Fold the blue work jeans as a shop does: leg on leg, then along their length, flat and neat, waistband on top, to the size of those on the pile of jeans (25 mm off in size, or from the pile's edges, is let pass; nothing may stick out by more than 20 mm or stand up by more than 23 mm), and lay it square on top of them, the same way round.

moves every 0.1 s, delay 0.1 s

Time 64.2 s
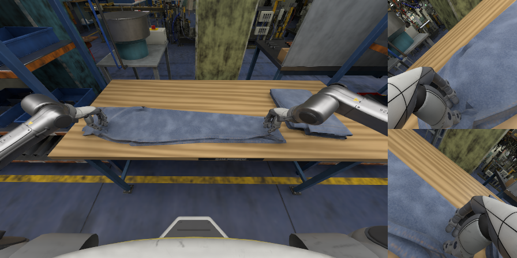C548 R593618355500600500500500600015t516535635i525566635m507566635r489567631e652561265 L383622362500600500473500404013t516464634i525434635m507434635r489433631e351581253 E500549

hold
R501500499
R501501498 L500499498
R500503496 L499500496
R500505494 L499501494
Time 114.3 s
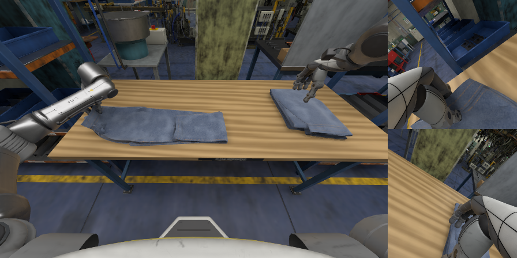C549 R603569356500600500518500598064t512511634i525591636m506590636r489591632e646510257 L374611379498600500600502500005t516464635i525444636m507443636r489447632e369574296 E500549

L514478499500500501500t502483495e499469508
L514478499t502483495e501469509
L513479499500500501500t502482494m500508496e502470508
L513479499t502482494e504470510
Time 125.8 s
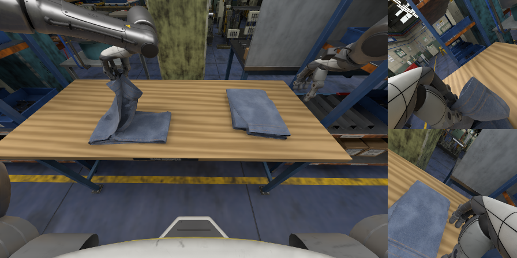C549 R603568356500600500518500598064t512511634i525591636m506590636r489591632e646510257 L424567379476597500597524500004t516465635i525445636m507444637r489448632e404501315 E500549

L524514499500500507500t502482495e541496513
L523515499500501507500t502482495e542497512
L521518498500501508500t502482494e542501512
L519521498500500508500t502482494e543505512
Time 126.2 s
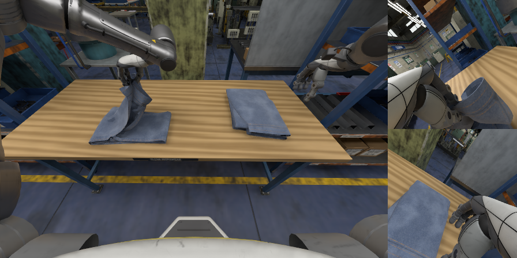C549 R603568356500600500518500598064t512511634i525591636m506590636r489591632e646510257 L434573379465594500594535500004t516465635i525445636m507444637r489448632e420499320 E500549

L517522499501500508500t502482494e543508511
L517522499501500507500t502482494e544510510
L517522499500500508500t502482494e544513509
L516522499500500508500t502482494e540518509
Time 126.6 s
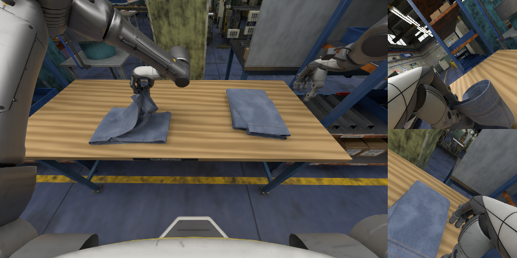C549 R603568356500600500518500598064t512511634i525591636m506590636r489591632e645510257 L441583379454589500589546500004t516464635i525445636m507444637r489448632e437501324 E500549

L515521499500500507500t502482494
L513518498500500506500t502482494
L510513499500500504500t502482494
L506509499500501503500t502482494
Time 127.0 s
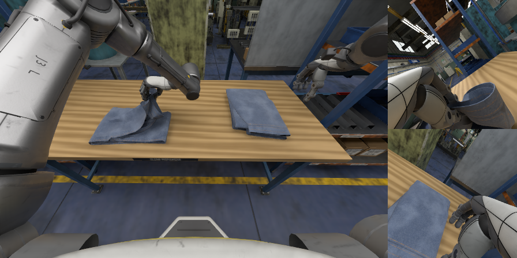C549 R603569356500600500518500598064t512511634i525591636m506590636r489591632e645510257 L447591379446584500584554500003t516464635i525445636m507444637r489448632e450508327 E500549

L503504498t502482494
L501501498t502482494
Lt502482494
Lt502482494
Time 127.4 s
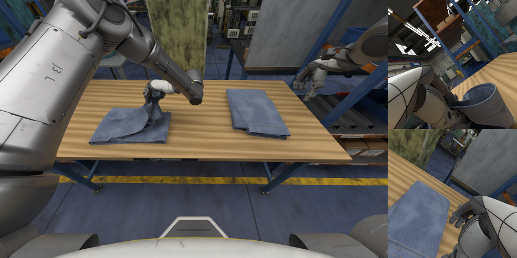C549 R602568356500600500518500598064t512511634i525591636m506590636r489591632e645510257 L449594379443582500582557499003t516464635i525445636m507444637r489448632e453511328 E500549

Lt502482494
Lt502482494
Lt502482494
Lt502482494
L499499499500499500500t502482494
L500500498498499500500t502482494e508503500
L501502497495500499500t502482494e512501499
L502504496492500499500t502482494e513502499
